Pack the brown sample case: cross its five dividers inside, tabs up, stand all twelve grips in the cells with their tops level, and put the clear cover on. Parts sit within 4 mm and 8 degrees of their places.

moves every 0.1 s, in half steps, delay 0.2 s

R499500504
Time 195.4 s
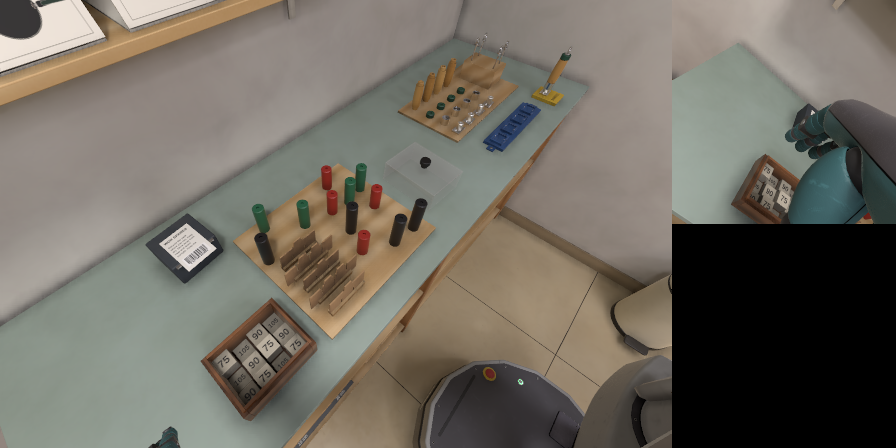C554 R464585235500600500426500567093t515490622i521603619m504605623r487605619l472601598e508547224

hold
Ri501500500r500493502l500498501
R501498503i502500500m501500500r500464501l501481507
Rm502500500r501441485l504457503
Ri502500500m502500500r503437465l509439482
Rr505459461l509450468
Rr503483470
Rr501497490l503491483
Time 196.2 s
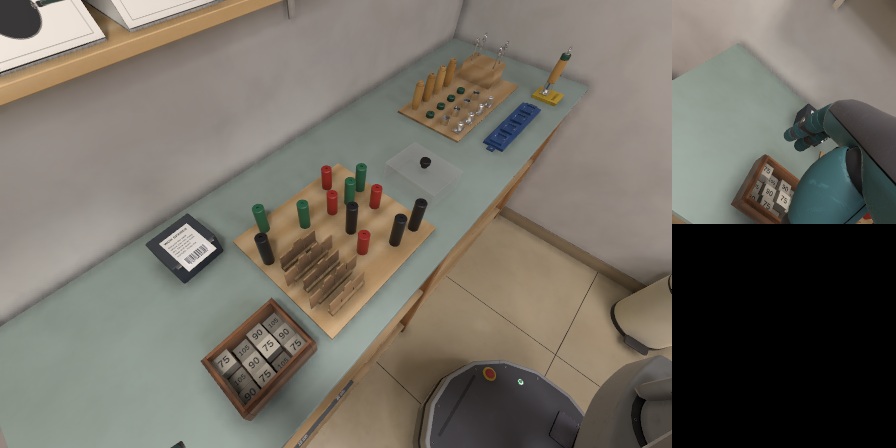C554 R464585235500600500426500567093t515490622i523603619m506605623r488549609l475561603e509547224

Rr500499497l502498494
R499496504r500499497
R499486504r500499496l501500498e498486499
R501470504e498470499
R501456504e500456500
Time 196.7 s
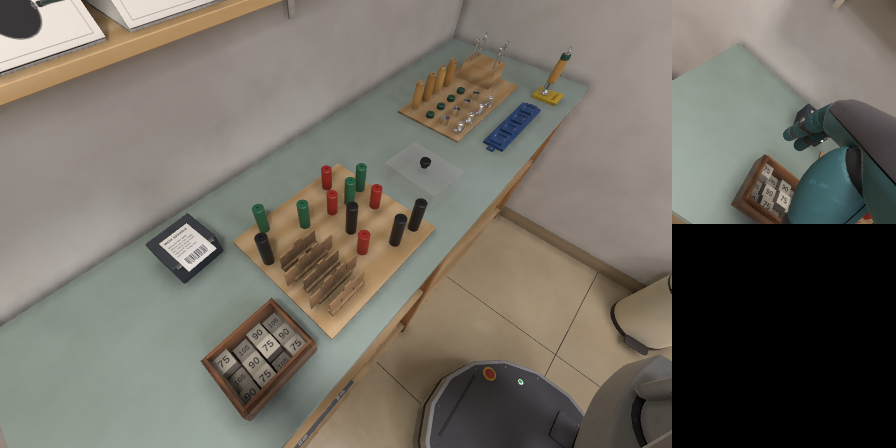C554 R464585235500600500426500567093t515490622i524603619m506605623r491532581l482533572e508546224

R501448504e498450499
R499438502e497440497
R499442502e497444497
R499448502e496450499
R501452504e498454499
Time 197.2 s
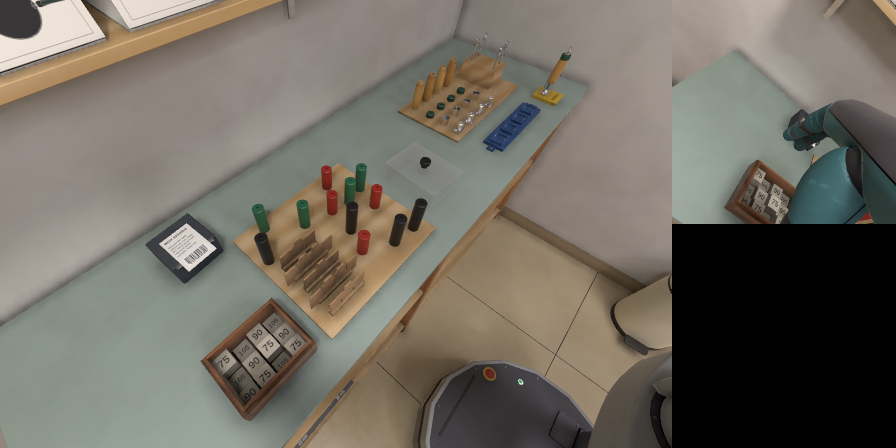C554 R464572235500600500426500567093t515490622i524603619m506605623r491532579l482532570e508532224

R501454504e498456499
R501456504e498456499
R499454504e496454499
R499458504e496460499
R499468504e498468499
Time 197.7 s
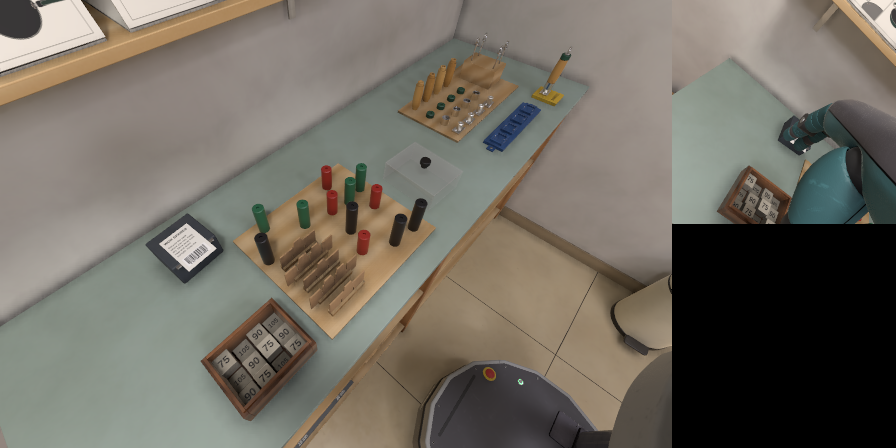C554 R464560235500600500426500567093t515490622i524603619m506605623r491532579l482532570e509522224

hold
hold
hold
hold
hold
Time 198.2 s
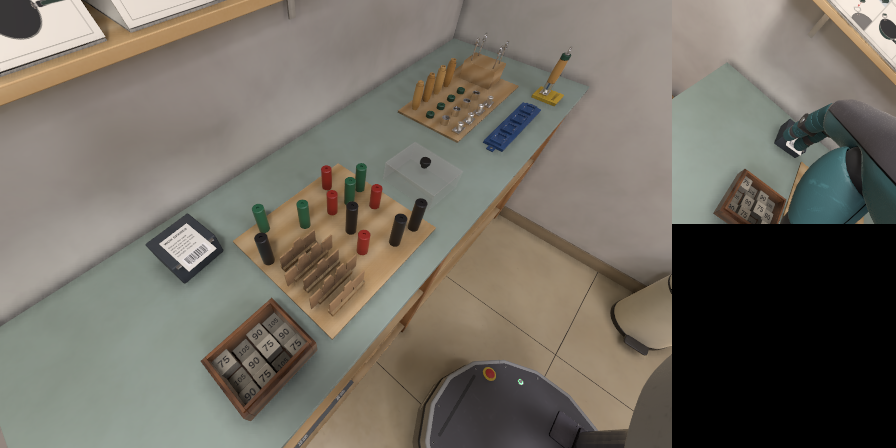C554 R464554235500600500426500567093t515490622i524603619m506605623r491532579l482532570e508516224

hold
B502493500
B506479500
B511464500
R504496512 B514455500
B513455500
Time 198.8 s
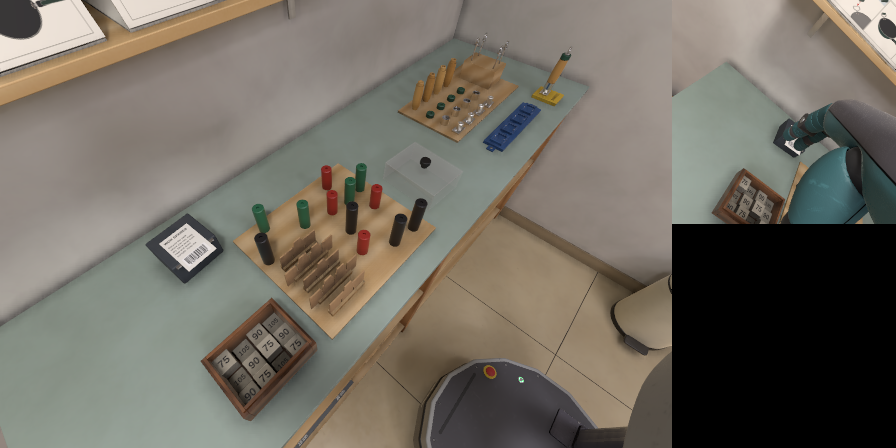C554 R466555239501600500426500567093t515490622i524603619m506605623r491532579l482532570e512516232

B511463501
B507477501
hold
hold
hold
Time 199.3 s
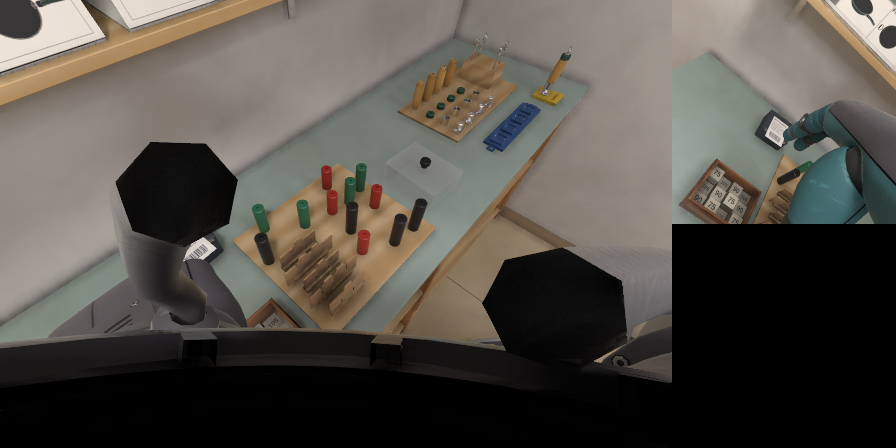C554 R474554257500600500426500567093t515490622i524603619m506605623r491532579l482532570e519516245

hold
hold
R509500529t500504500i500497501m500497500
R517502550t500507500i500494502m500493500
R525504576t500510500i500491503m500490500
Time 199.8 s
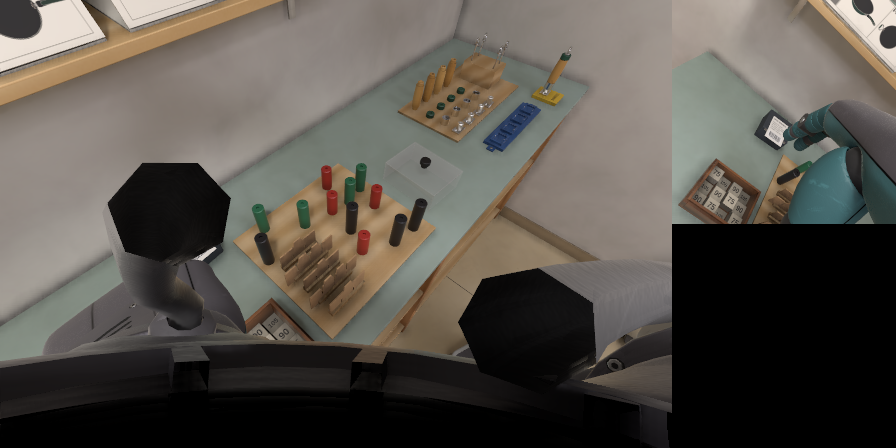C554 R474554257500600500426500567093t515490622i524603619m506605623r491532579l482532570e520516247

R530508592t500511500i500492502m500489500
R535514603t500511500i500491502m500489500
R537520603t500511500i500491501m500489500
R535526603t500510500i500490501m500488500
R534534600t500508500i500489500m500488500
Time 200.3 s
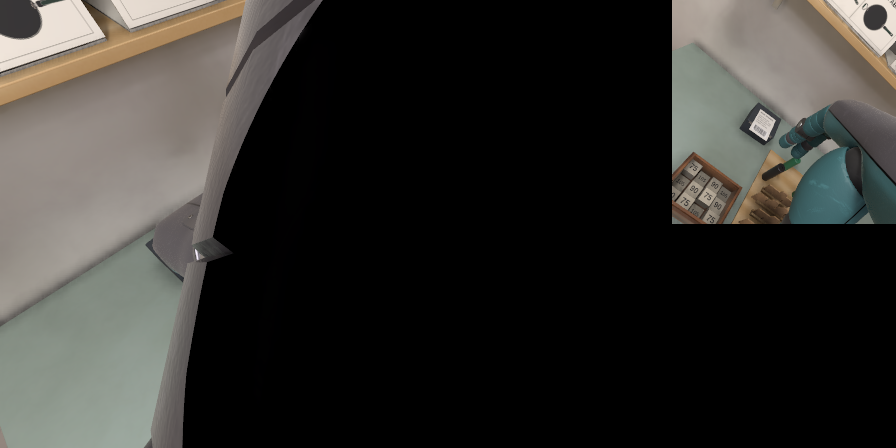C554 R481556275500600500426500567074t515503622i524593622m506592623r491532579l482532570e526518262

R532542598t500506500i500489500m500488500
R531550595500498500500t500505500i500489500m500489500
R529560588t500505500i500489500m500489500
R529568584t500506500i500489500m500495500
R527576575t500507500i500495500m500494500
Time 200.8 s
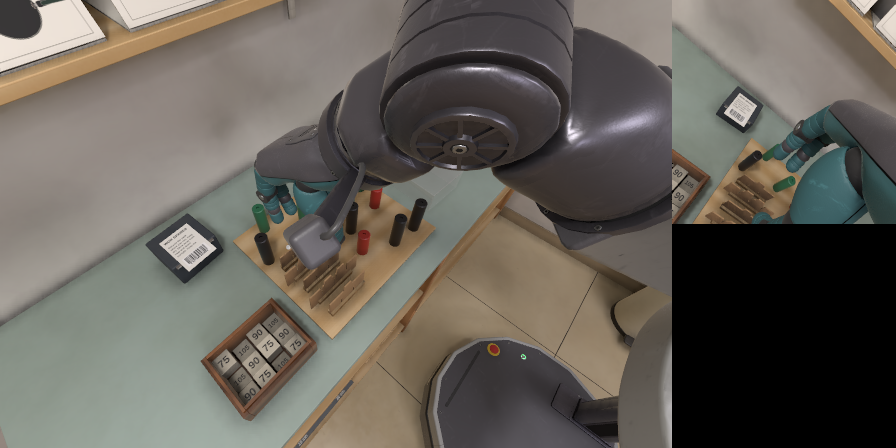C554 R490566300500600499425501567045t515515622i524576623m506574623r491532579l482532570e535527283

R523580569t500508500i500495500
R520588560t500509500
R519594555t500505500
R516596546t500505500
R514602541t500504498i499498499m500498499r500499498
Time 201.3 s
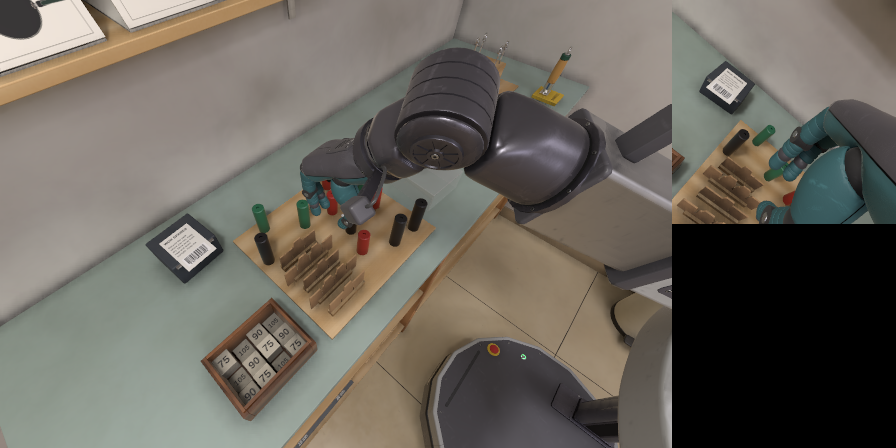C554 R497589320500600499425501566024t515526622i524565623m506565623r491532579l482532570e544549300

R512604534502500501500t500502500i499500500m501500500r500500499
R509606529i500501500
R507604522m500501500
R505604516500498500500
R504602512
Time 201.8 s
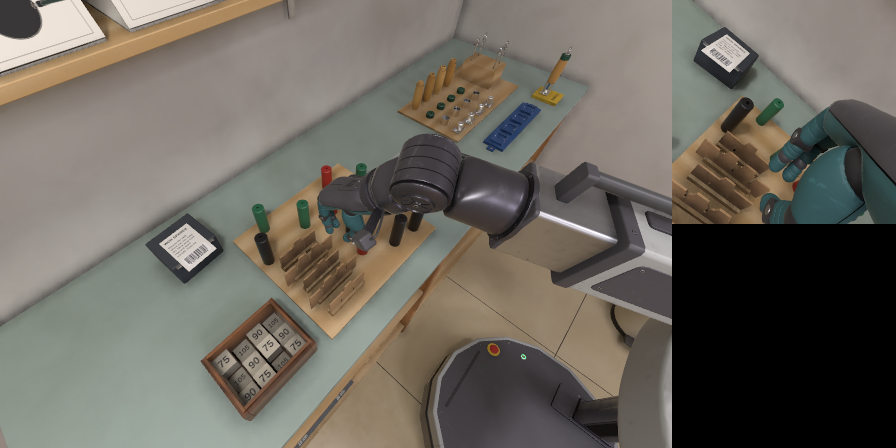C554 R500616329500600500425500566020t515530622i523565623m507565623r491532579l482532570e547572306

R503594510
R502580507
R503560505
R501532503
hold
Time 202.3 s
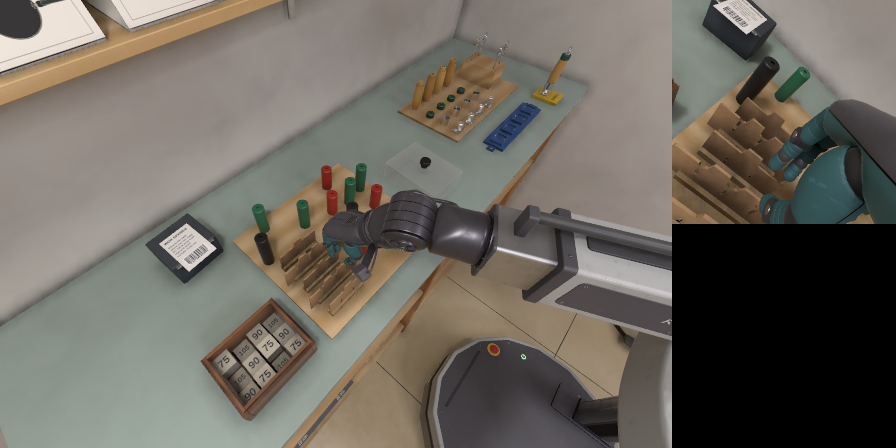C554 R501639331500600500425500566020t515530622i524565623m506565623r491532579l482532570e548588307

hold
hold
R501500503
hold
R501500504
hold
R501500504
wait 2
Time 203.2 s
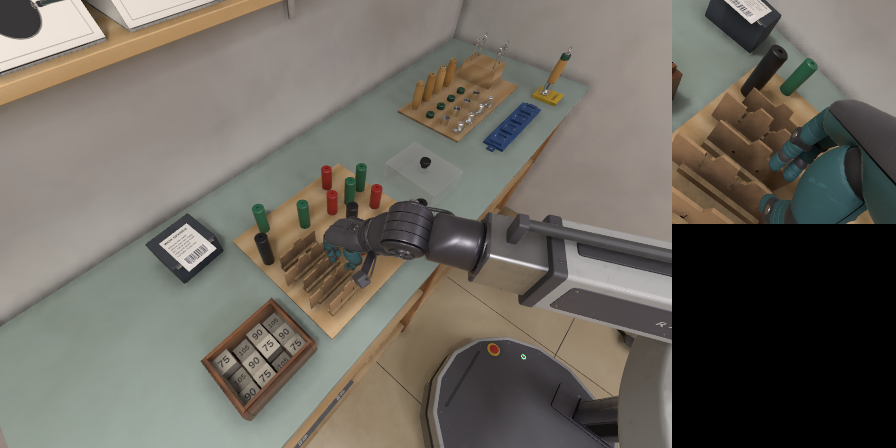C554 R501643331500600500425500566020t515530622i524565623m506565623r491532579l482532570e548592307

R499514497t500503499i500499500m500499500
R497528495t500506500i500496500m500496501
R497534497m500496500
R499530502t500504500i500496499m500495500
R501518503t500504500i500496499m500494500
R501506503t500504500
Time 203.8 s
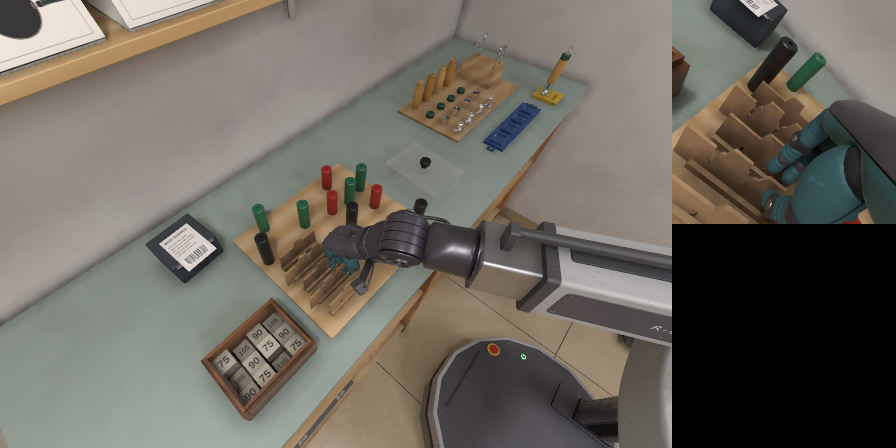C554 R500648330500600500425500566012t515535622i524562623m506562623r491532579l482532570e548596307

Rt499504500i500499500m500495500
Rt499505500m500494500
Rt500505500
Rt500500499m500499500
Rt500500499i500499500m500500499
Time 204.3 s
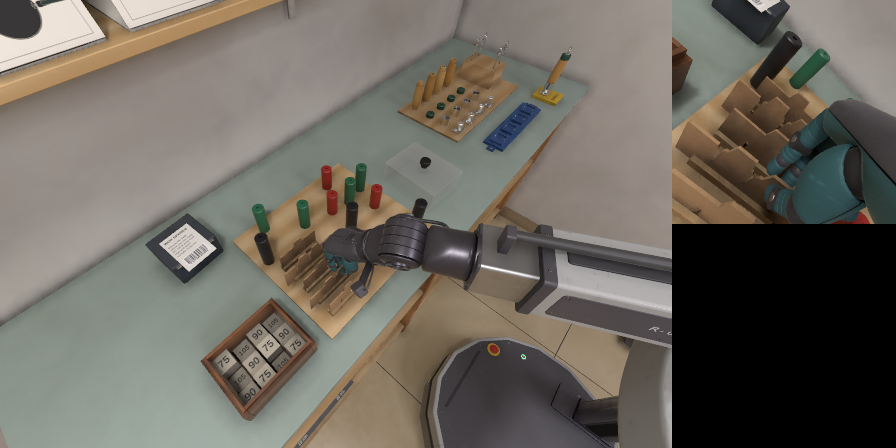C554 R500650330500600500425500566002t515539623i524559622m506555624r491532579l482532570e548598307

hold
hold
Ri500496499
Ri500495499
hold
hold
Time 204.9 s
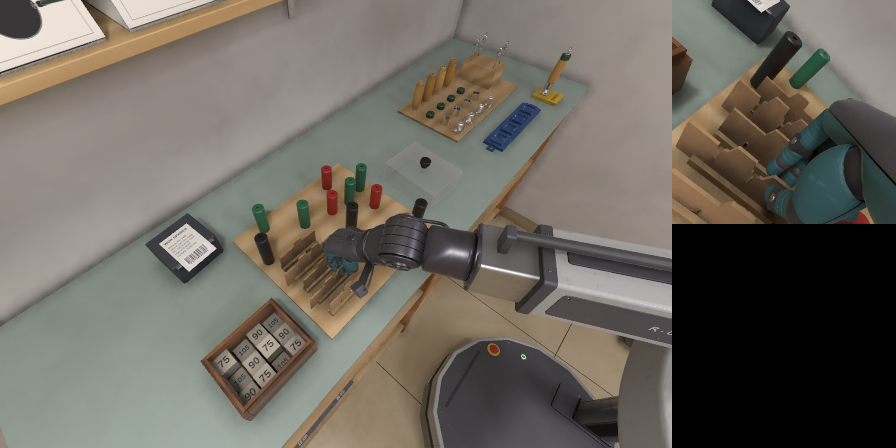C554 R500650330500600500425500566003t515539622i524558622m506555623r491532579l482532570e548598307

Rt502513495i499496499m500493497r500499497l500500499
Rt503524488i497490496m499488493r500499496l501499496
Rt504529484i497488495m499485492r500496494
Rt504527485i497487495m498486492r500496494
Rt504526486r500496494
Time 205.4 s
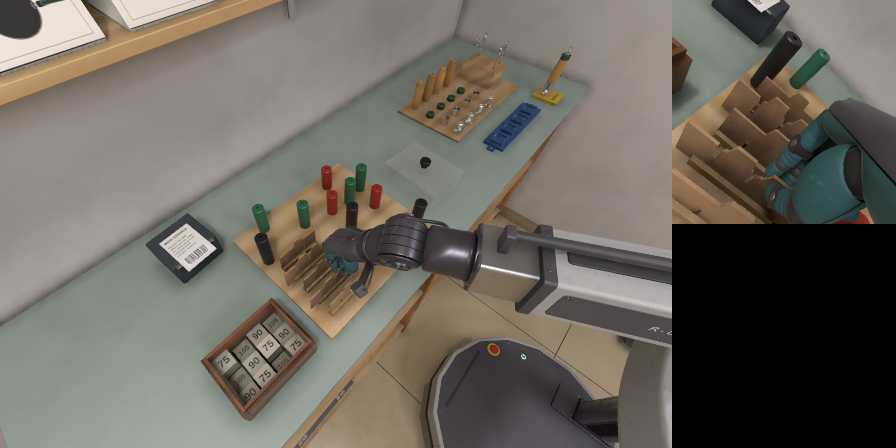C554 R501650330500600500425500566000t515541621i524554621m507554623r491531577l482532569e548598307

Rr500497494
hold
hold
hold
hold
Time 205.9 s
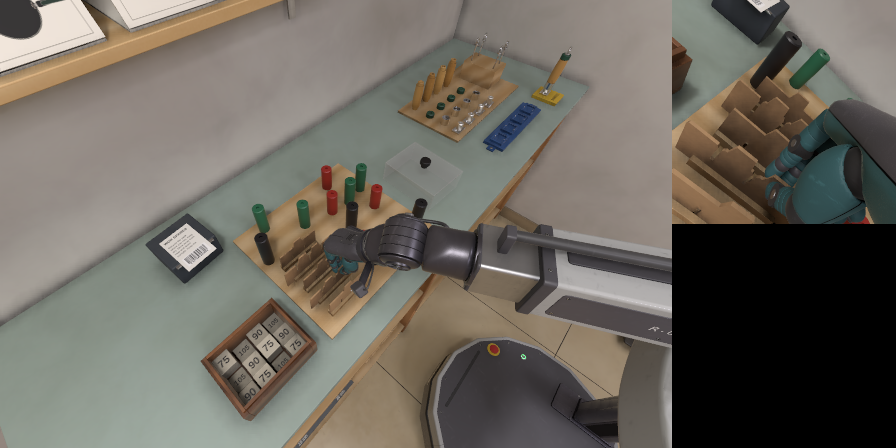C554 R500650330500600500425500566000t516541621i524554621m508553622r492526571l482531564e548598307

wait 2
R499476502
R499448502
R494420498499500502500
R488404492497500501500
R474398478497500503500
R459408465497500503500
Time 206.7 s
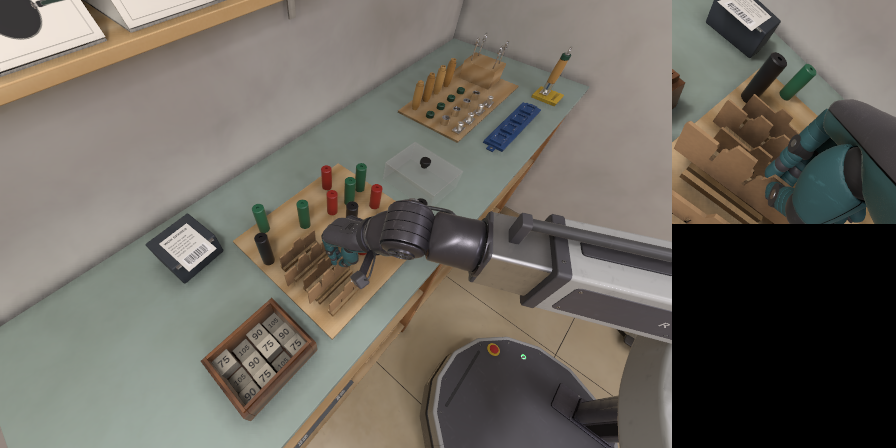C554 R499635329499600500425500566000t516541621i524554621m508553622r492526571l482531564e547585306

R443428451497500503500
R429450440
R421472433497500503500
R419488428497498503500
R419502428495498503500
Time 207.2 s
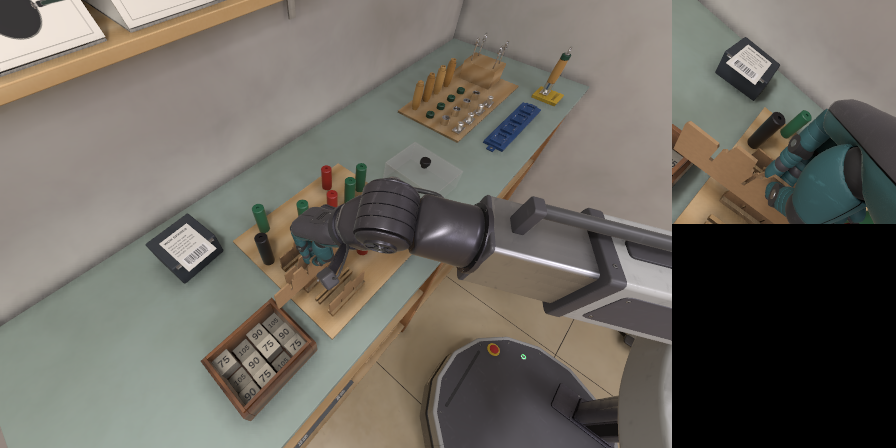C554 R486618317497600498425499566000t516541621i524554621m508553622r492526571l482531564e537573299

R419516428497500503500
R425536434496500505500
R436550445
R460554468497500503500
R482548485
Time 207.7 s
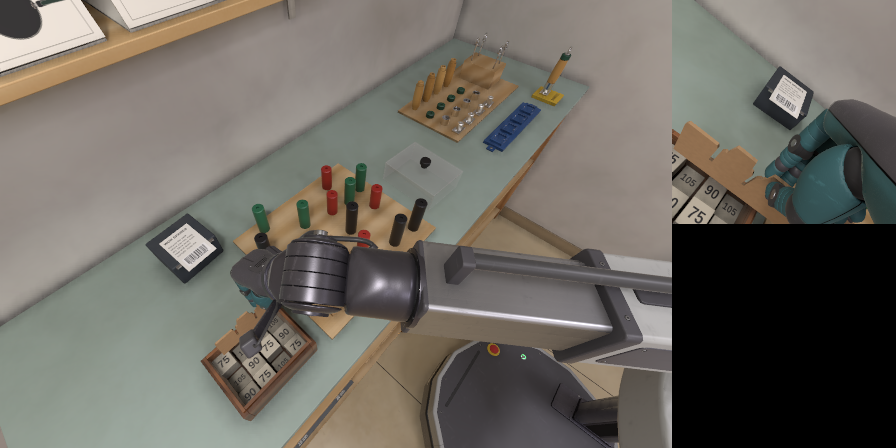C554 R465623299495600495424500566000t516541621i524554621m508553622r492526571l482531564e517574285

R497528497
hold
R501500503
hold
R501502504
R500508506496500501500
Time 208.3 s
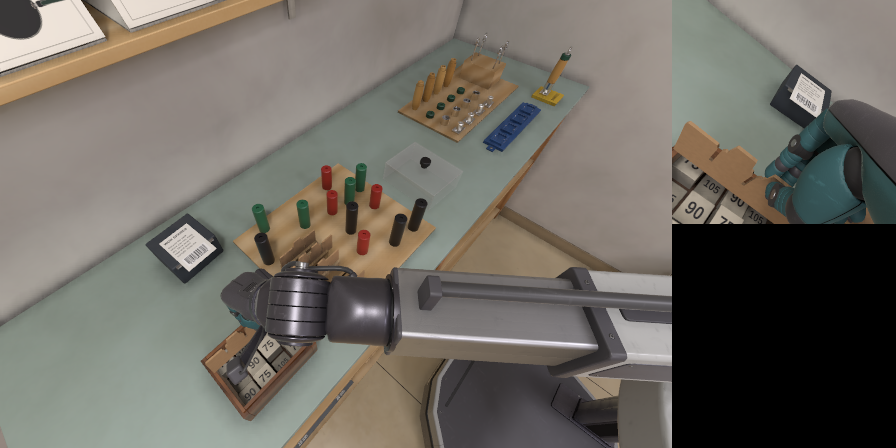C554 R461631295494600494424499566000t516541621i524554621m508553622r492526571l482531564e513582281

R499514508493500502500
R500518506
R503520505
R504520506
R504516508
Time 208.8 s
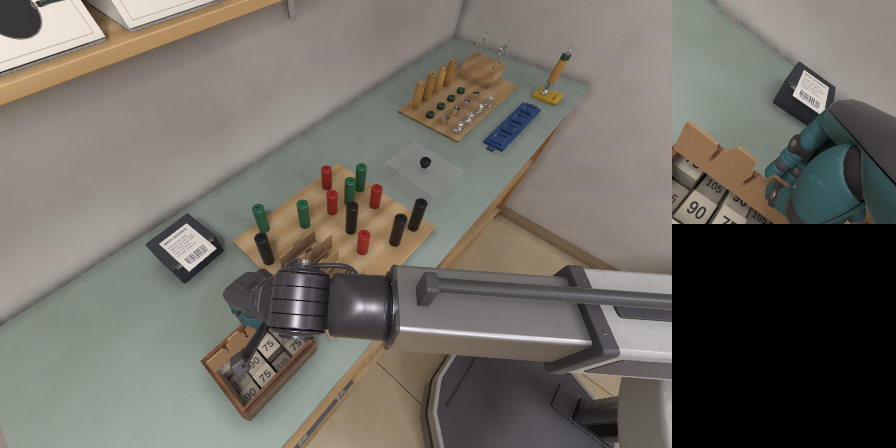C554 R461634296493599491424501566000t516541621i524554621m508553622r492526571l482531564e513585283

R501514504501500498500
R498516499504500495500
R495520496509500492500
R492520493511500491500
R493522496
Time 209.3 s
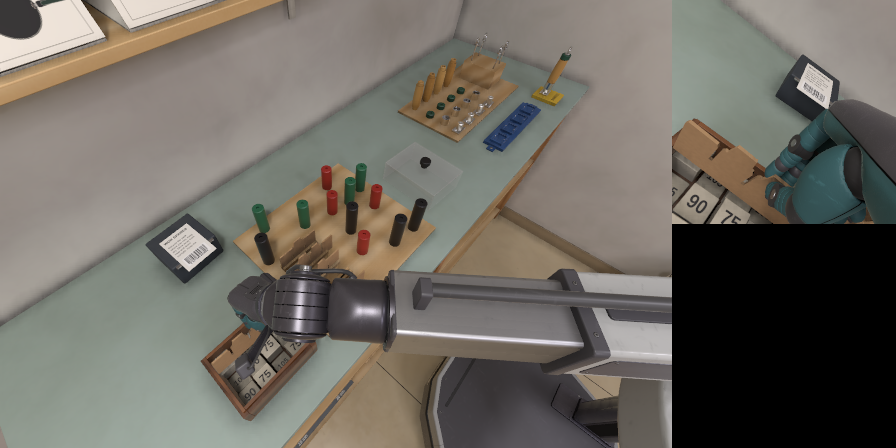C554 R461638296495600492424501566000t516541621i524554621m508553622r492526571l482531564e512588282

R498520499
R501512503501500498500
hold
R499500502
hold
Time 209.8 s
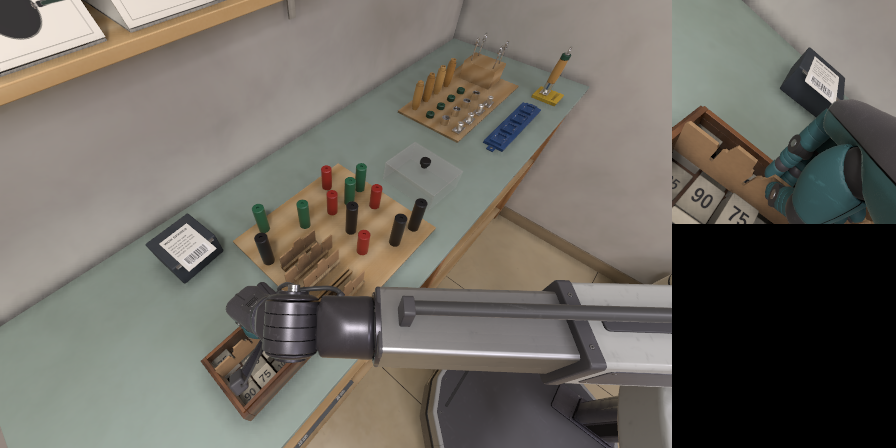C554 R460643295500600498425501566000t516541621i524554621m508553622r492526571l482531564e509592279

R501502503
R501516503
R499528502
R499534502
R499530502
